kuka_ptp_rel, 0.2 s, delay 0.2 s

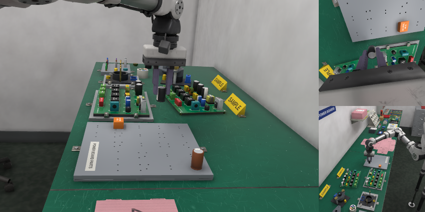R joints 53 107 -95 102 -75 81 -46, 742 -11 97, 0 0 -100, -100 -6 0, 24. Torso joints 549. Base. Camera 620 -818 342, 14 93 -34, 99 -12 7

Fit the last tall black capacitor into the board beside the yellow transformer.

PTP_REL {A1 -5.09, A2 -1.14, A3 1.09, A4 1.29, A5 -1.31, A6 1.12, A7 -15.56}
GRIP(0.0)
